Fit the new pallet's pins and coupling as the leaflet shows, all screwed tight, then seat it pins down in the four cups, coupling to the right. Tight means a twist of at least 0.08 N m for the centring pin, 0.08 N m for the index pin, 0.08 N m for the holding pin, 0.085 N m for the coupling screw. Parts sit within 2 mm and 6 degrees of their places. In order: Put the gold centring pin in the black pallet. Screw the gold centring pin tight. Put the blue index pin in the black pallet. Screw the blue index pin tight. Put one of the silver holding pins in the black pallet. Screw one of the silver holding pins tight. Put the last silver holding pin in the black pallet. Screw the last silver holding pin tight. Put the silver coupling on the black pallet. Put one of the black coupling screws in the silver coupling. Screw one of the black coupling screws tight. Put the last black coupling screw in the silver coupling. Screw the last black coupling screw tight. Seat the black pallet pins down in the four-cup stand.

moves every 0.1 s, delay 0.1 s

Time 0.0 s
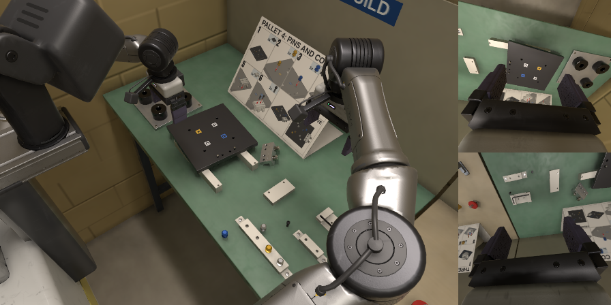C550 R552630369500600500439500579094e541598289 L459656416500600500439500579094e379622430

hold
B500499495
B500497483
B500495466
B500493451
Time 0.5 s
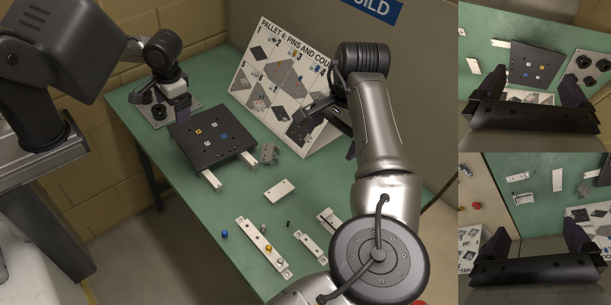C550 R556631361500600500443500582094e542598282 L466656413500600500443500582094e387622431

B500491440
B501489433
B502489432
B502490435
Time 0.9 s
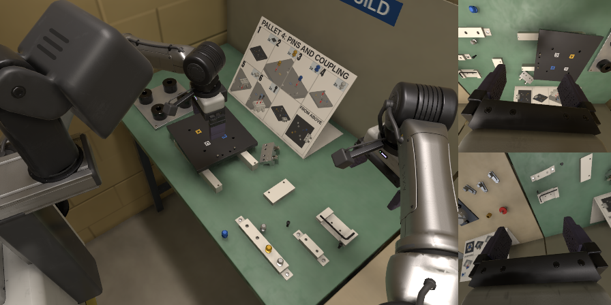C550 R570630334500600500458500591094e542598262 L489656401500600500458500591094e410622432

B502492444
B502494456
B501496471
hold
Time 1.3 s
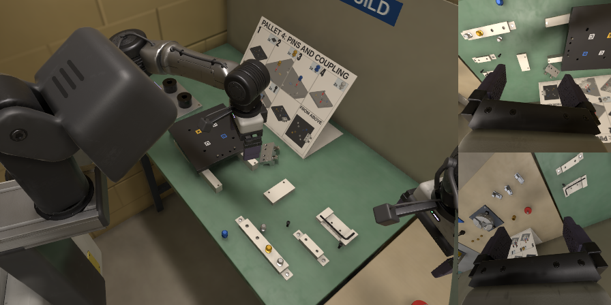C550 R578630308500600500473500596094e540598239 L510656386500600500472500596094e439622429

hold
hold
hold
hold
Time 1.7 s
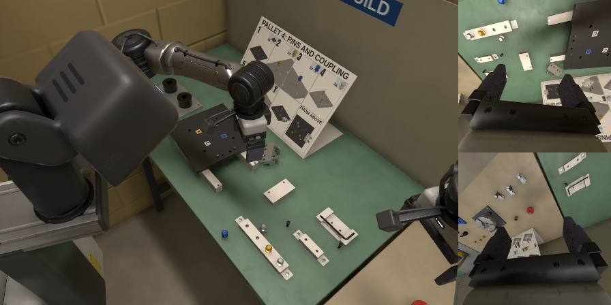C550 R578630307500600500473500596094e539598236 L510656385500600500473500596094e442622428

L503509490500491500500
L507519480500482500500
R500500500 L510527471500475500500
L511531466500471500500
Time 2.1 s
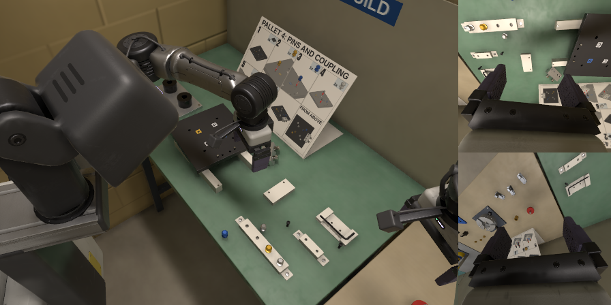C550 R578630306500600500473500596094e539598236 L513663378500600500452500587094e448624426

L511533464500469500500
L512533463500468500500
L512533463500468499500e531514484
L512534464500468499500e530514483
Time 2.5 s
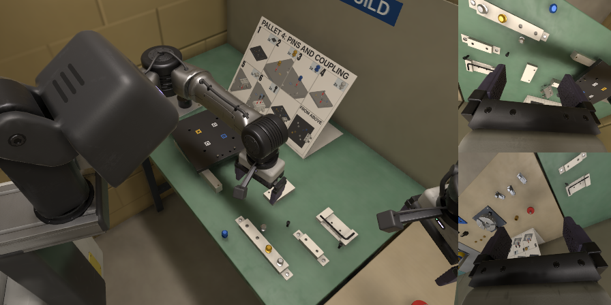C550 R578630306500600500473500596094e539598236 L518678362500600500417500556094e462630420

L511534465500468500500
L511533466499467500460
L509530470499471499460
L507527477500477499460
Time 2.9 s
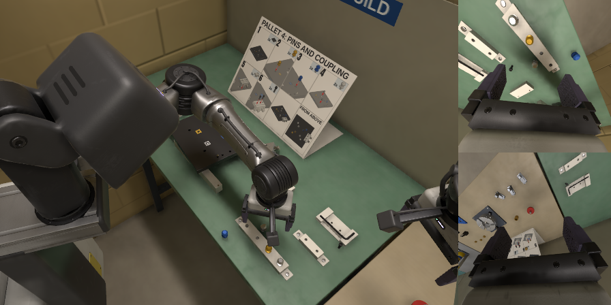C550 R579630306500600500473500596094e539598236 L523692347500600500401500512094e473639412

L505524483500482500500
L504521487500485500500
L502513492500491500460
L501504498500497500460
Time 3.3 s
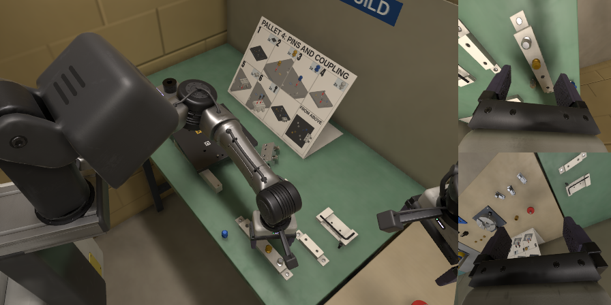C550 R578630306500600500473500596094e539598236 L525700342500600500400500491073e477644408

L500500501500500500462
hold
hold
hold
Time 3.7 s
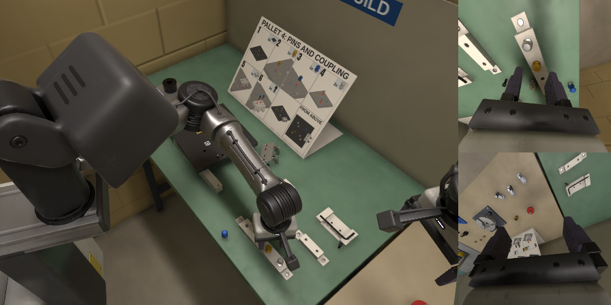C550 R578630306500600500473500596094e539598236 L525701342500600500400500490037e478645407

hold
hold
hold
L499509497
L498517495
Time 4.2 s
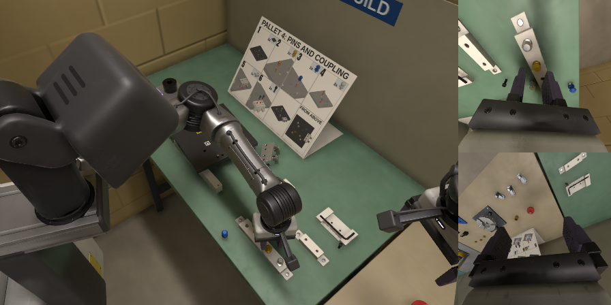C550 R578630306500600500473500596094e539598236 L525701342500600500400500490031e478645407

L498521496
L499519499
L500512501
hold
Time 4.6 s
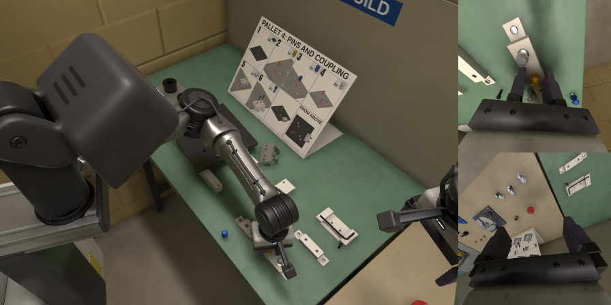C550 R578630306500600500473500596094e539598236 L525709340500600500400500490031e478650406

hold
L500500500500500500469
hold
hold
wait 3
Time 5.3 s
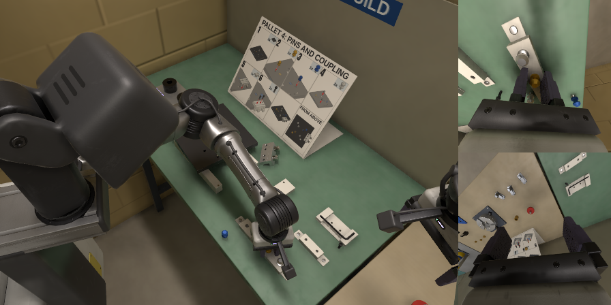C550 R578630306500600500473500596094e539598236 L525710340500600500400500490021e478650406

hold
hold
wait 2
L500486500500499500500e501490502
L499471500500496500500e501484504
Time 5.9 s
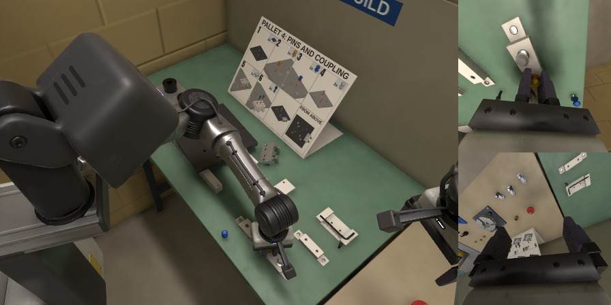C550 R578630306500600500473500596094e539598236 L524709340500600500401500490016e478649406

L498460505500492499500e498478508
L494458511500489500500
L486470525500487500500
L479487539500487501500
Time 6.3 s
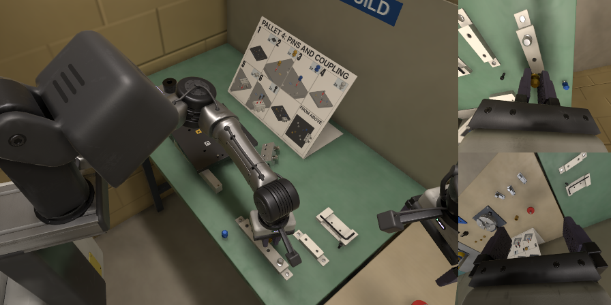C550 R579630306500600500473500596094e539598236 L523694342501600500402501480016e476642409

L474497546500488501500
L473500547500488500500
L474501546500488500500
L475500546500488500500
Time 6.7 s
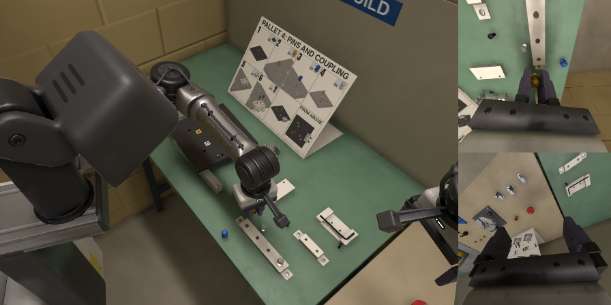C550 R578630306500600500473500596094e539598236 L513691361500600500408500461016e458639421

L475500546500488500500e450489518
L474500546500488501500e452487514
L474500546500488501500
L474500546500488500500
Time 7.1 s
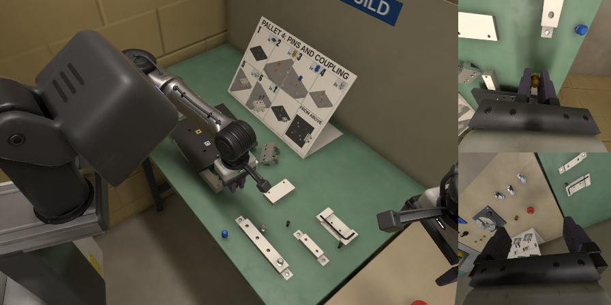C550 R578631306500600500473500596094e539598236 L500691383500600499417500443016e431634430

L475500546501489500500
L475500546501489500500
L475500546500488500500
L474500546500488500500
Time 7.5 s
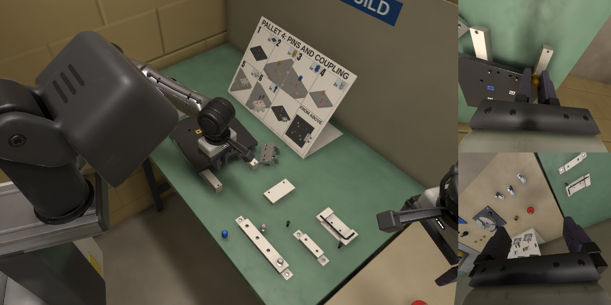C550 R578630306500600500473500596094e539598236 L489691403500600500429500430016e411630431

L474500546500488500500
L475500546500488500500
L475500546500488500500
L475502545501488500500
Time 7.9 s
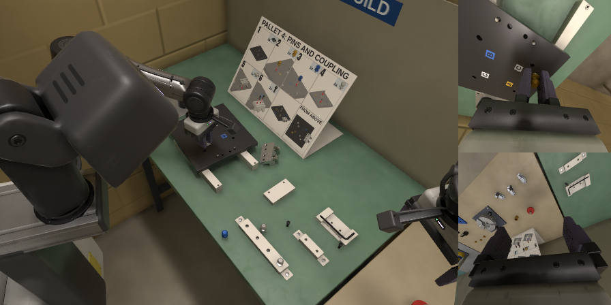C550 R578630306500600500473500596094e539598236 L477691423500600500442500418016e396625428

L478504539501489500500
L483507531500491500500
L487511523500493500500
L491512517500495500500
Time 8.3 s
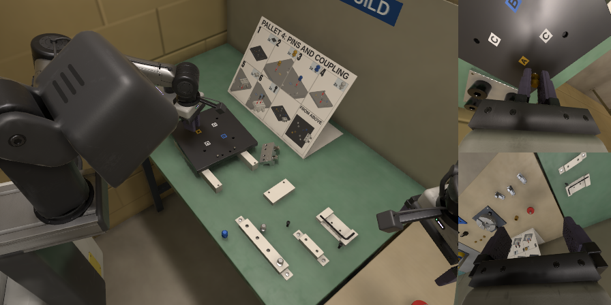C550 R578630306500600500473500596094e539598236 L468693438500600500456500410016e390623427

L495508509
L498503503501499500500
L500500500
hold
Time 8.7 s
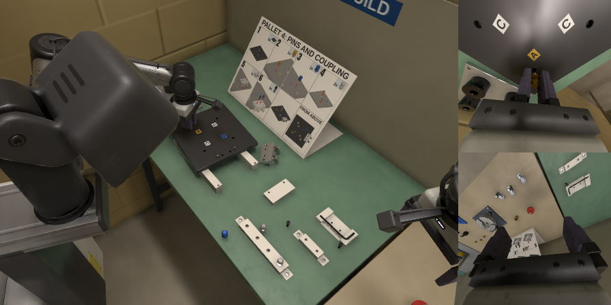C550 R578630306500600500473500596094e539598236 L466696442500600500459500409016e390623427

hold
hold
hold
L500505500
L499510500
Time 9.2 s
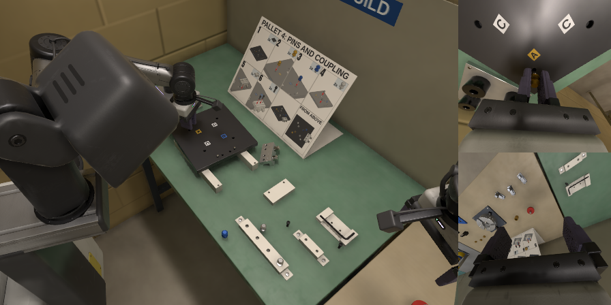C550 R578630306500600500473500596094e539598236 L466697442500600501459501409016e390623427

L499510500
L500507500
L500505500
L500505500
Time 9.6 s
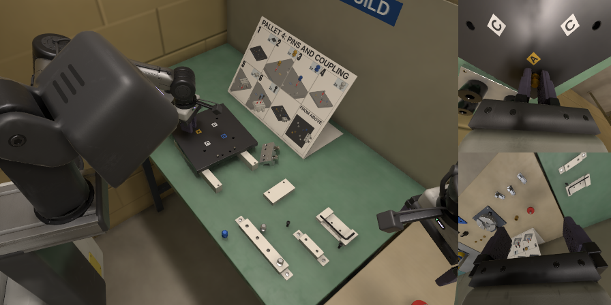C550 R578630306500600500473500596094e539598236 L466700442500600501459501409016e391624427

hold
L500502499
hold
hold
L500501499499523500500
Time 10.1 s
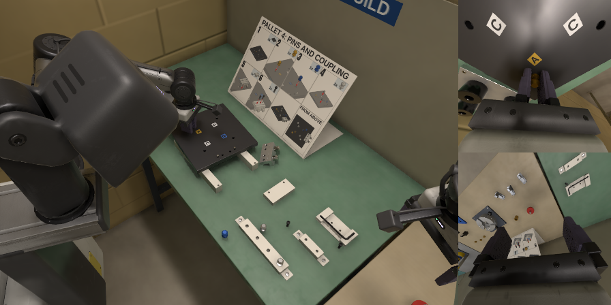C550 R578630306500600500473500596094e539598236 L466701442500600501459501409016e391624427

L500500499499546500500
L500500499500555500500
Re500499500 L500500499500556500500e499503500
L500500499500556500500
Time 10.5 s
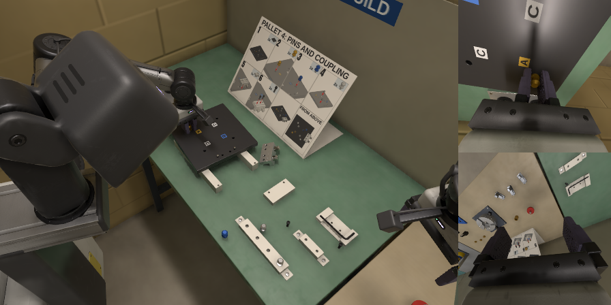C550 R578630306500600500473500596094e539598236 L466701442500600500412501452016e391624427

L500500499500556500500
L500500499500556500500
L500500499500556500500
L500500499500556500500
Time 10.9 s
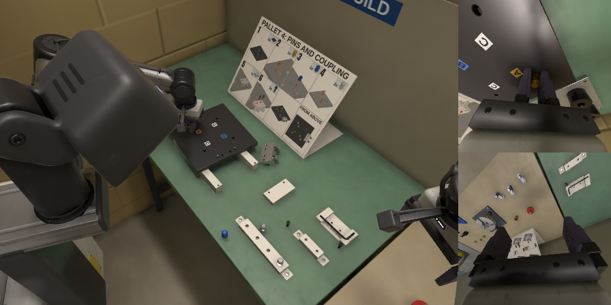C550 R578630306500600500473500596094e539598236 L466701442500600500410500543016e391624427

L500500499500555500500
L500500499500555500500
L500500499500556500500
L500500499500556500500
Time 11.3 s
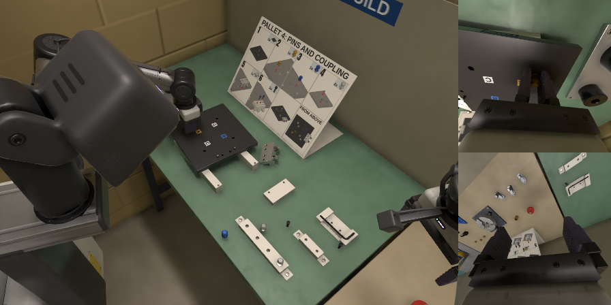C550 R578630306500600500473500596094e539598236 L466701442500600500461500592016e391624427

L500500499500556500500
L500500499500556500500e499503500
L500500499500555500500
L500500499500555500500
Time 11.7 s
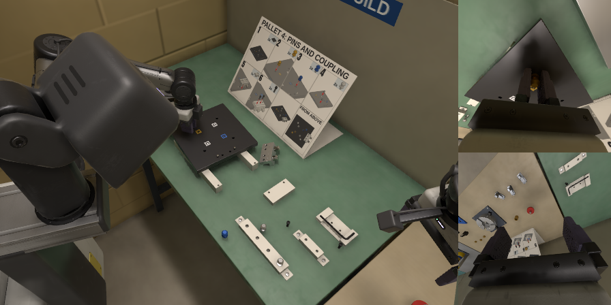C550 R579631306500600500473500596094e539598236 L466701442500600500542500591016e391624427

L500500499500556500500
L500500499500556500500
L500500499500555500500
L500500499500555500500
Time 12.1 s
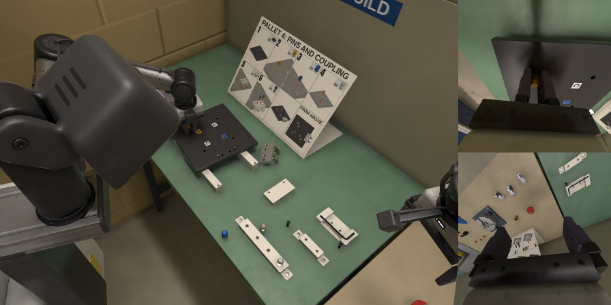C550 R578630306500600500473500596094e539598236 L466701442500600500595500530016e391624427

L500500499500556500500
L500500499500556500500
L500500499500556500500
L500500499500556500500
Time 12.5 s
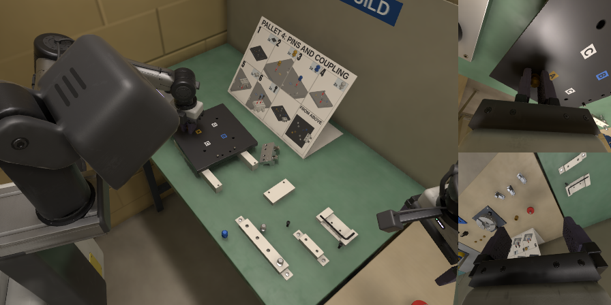C550 R578630306500600500473500596094e539598236 L466701442500600500586500449016e392624427

Re501500500 L500500499500552500500e499503500
L500500499500532500500
L500500499500512500500
hold
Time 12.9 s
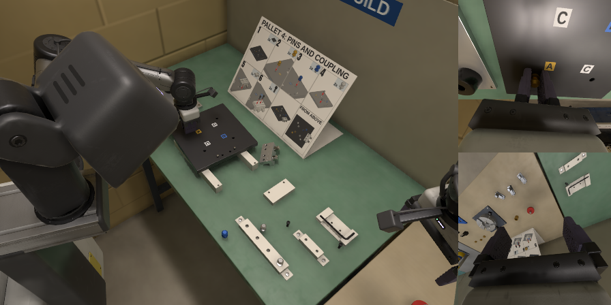C550 R578630306500600500473500596094e539598236 L466701442500600500542500409016e391624427

hold
L500500499500499500510
L500500499500499500507
hold
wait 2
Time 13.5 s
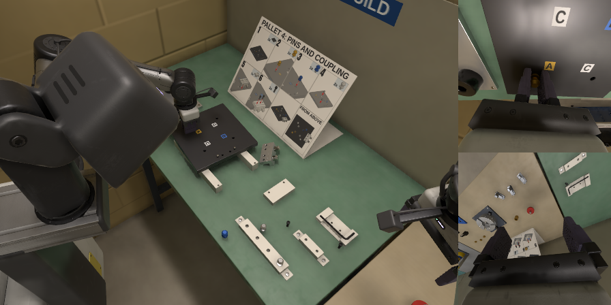C550 R578630306500600500473500596094e539598236 L466701442500600500541500409020e391624427

hold
L500500501500496500500
L500500500500477500500
L500500500500456500500
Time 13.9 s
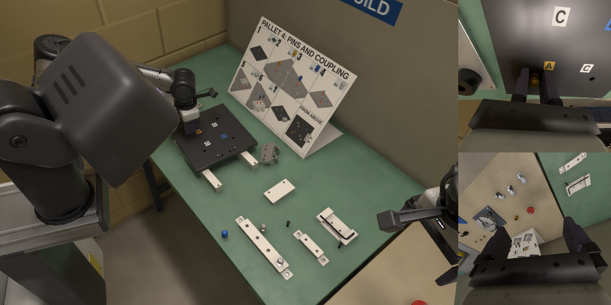C550 R578630306500600500473500596094e539598236 L466701442500600500547500412023e391624427

L500500500500446500500
L500500500500444500500
L500500500500444500500
L500500500500445500500
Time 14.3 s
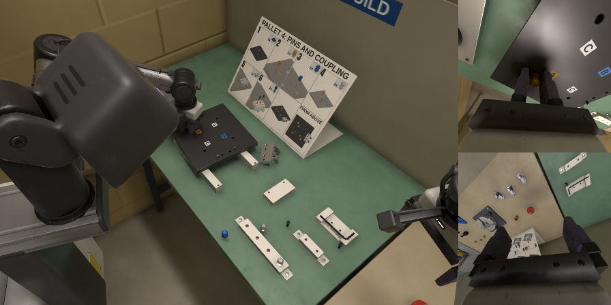C550 R578630306500600500473500596094e539598236 L466701442500600500593500462023e391624427

L500500500500445500500
L500500500500444500500
L500500500500444500500
L500500500500444500500
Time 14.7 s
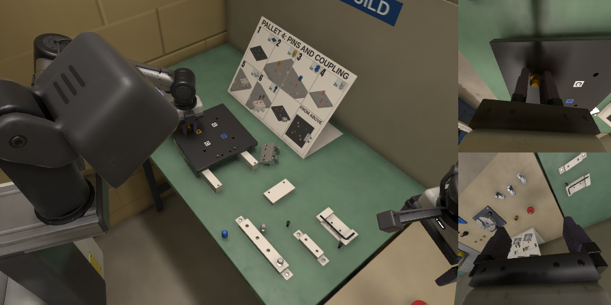C550 R578630306500600500473500596094e539598236 L466701442500600500590500543023e392624427

Re500500499 L500500500500444500500e499503500
L500499500500445500500
L501499500500445500500
L500501500500444501500
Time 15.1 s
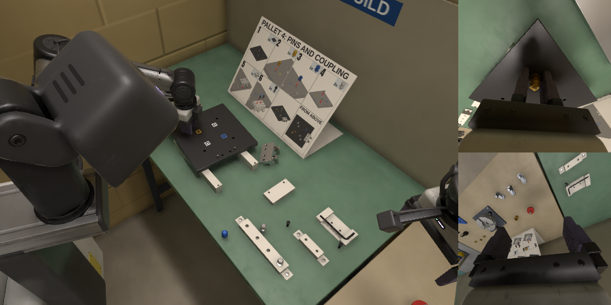C550 R578630306500600500473500596094e539598236 L466701442500600500528500596023e391624427

L500500500500444500500
L500500500500445500500
L500500500500444500500
L500500500500444500500
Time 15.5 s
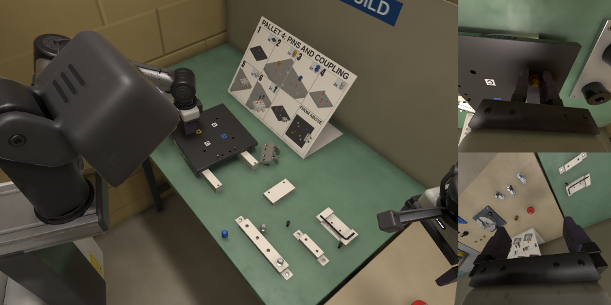C550 R578630306500600500473500596094e539598236 L466701442500600500439500580023e392624427

L500500500500445500500
L500500500500445500500
L500499500500444500500e499502500
L500499500500444500500
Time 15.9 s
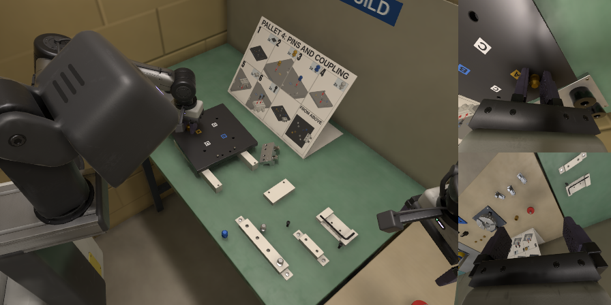C550 R578630306500600500473500596094e539598236 L466701442500600500402500519023e392624427

L500500500500444500500
L500500500500444500500
L500500500500445500500
L500500500500449500500
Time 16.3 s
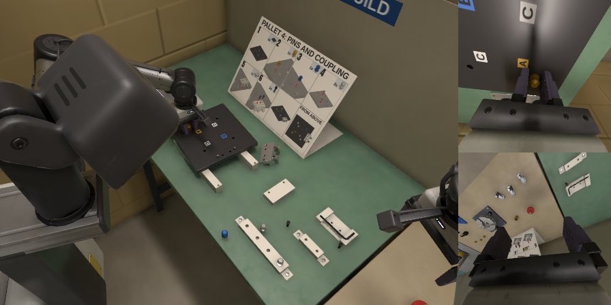C550 R578630306500600500473500596094e539598236 L466701442500600500427500432023e391624427

L500500500500467500500
hold
hold
L500500500500500500477
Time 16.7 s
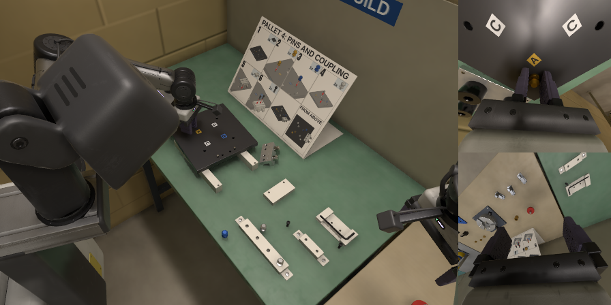C550 R578630306500600500473500596094e539598236 L466701442500600500459500409023e391624427

hold
hold
hold
hold
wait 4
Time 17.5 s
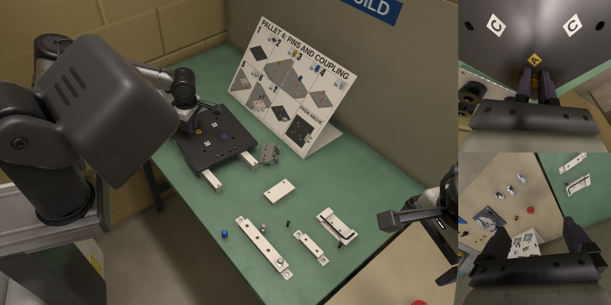C550 R578630306500600500473500596094e539598236 L466701442500600500459500409016e392624427

hold
L500500499500504500500
L500500499500523500500
L500500499500544500500
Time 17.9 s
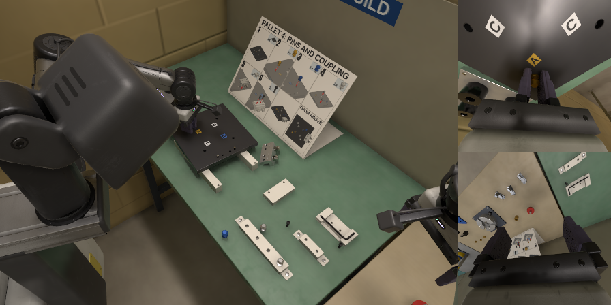C550 R578630306500600500473500596094e539598236 L466701442500600500453500412016e392624427

Re501500500 L500500500500554500500e498503500
L500500500500555500500
L500500500500556500500
L500500500500556500500
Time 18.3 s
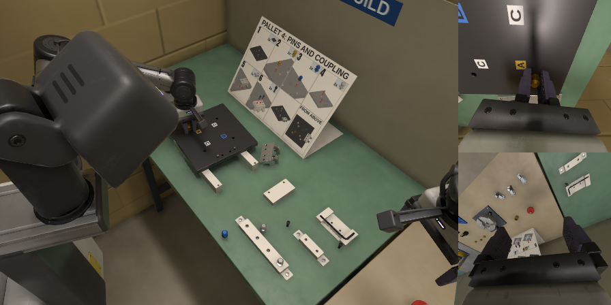C550 R578630306500600500473500596094e539598236 L466701442500600500404500471016e391625427

L500500500500556500500
L500500500500555500500
L500500500500555500500
L500500500500556500500
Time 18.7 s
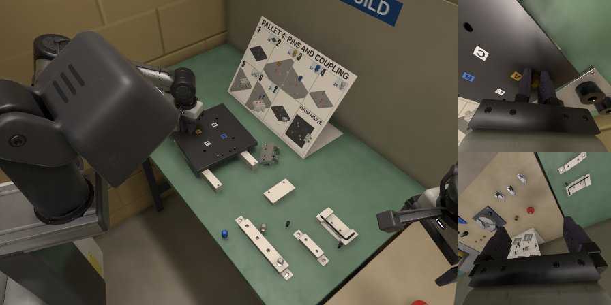C550 R578630306500600500473500596094e539598236 L466701442500600500414500551016e391624427

L501500500500556500500
L501500500499556500500
L501500499499556500500
L501500499500556500500
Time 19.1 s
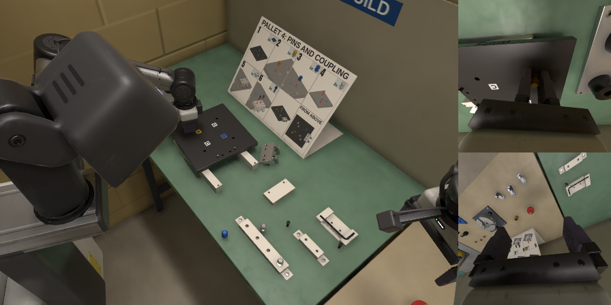C550 R578630306500600500473500596094e539598236 L466701442500600500491500600016e392624427

Re500499500 L501500499500556500500e499503500
L501500499499556500500
L501500499499555500500
L501500499500556500500
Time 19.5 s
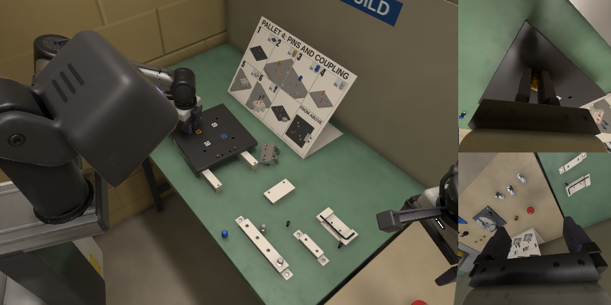C550 R578631306500600500473500596094e539598236 L466701442500600500568500573016e391624427

L501500499500556500500
L500500499499556500500
L500500499499556500500
L500500499500556500500
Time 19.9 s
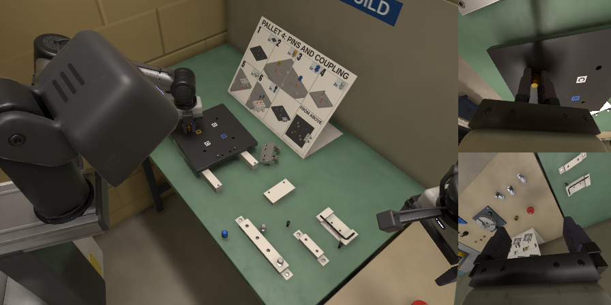C550 R578630306500600500473500596094e539598236 L466701442500600500600500509016e392624427

L500500499500555500500
L500500499500555500500
L500500499500556500500
L500500499500552500500e499502501
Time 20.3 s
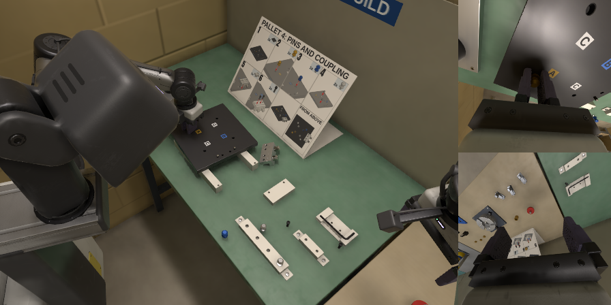C550 R578630306500600500473500596094e539598236 L466701442500600500566500425016e392624427

L500500499500533500500
hold
hold
hold
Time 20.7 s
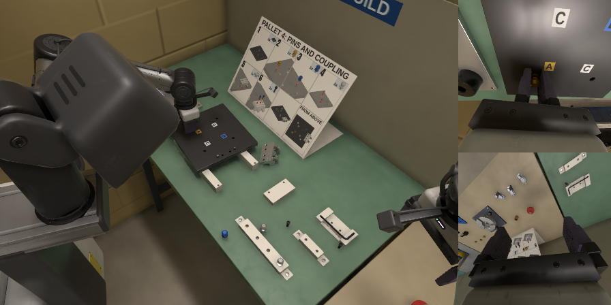C550 R578630306500600500473500596094e539598236 L466701442500600500541500409016e391624427

L500500499500500500510
L500500499500500500507
hold
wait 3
L499500501500495500500
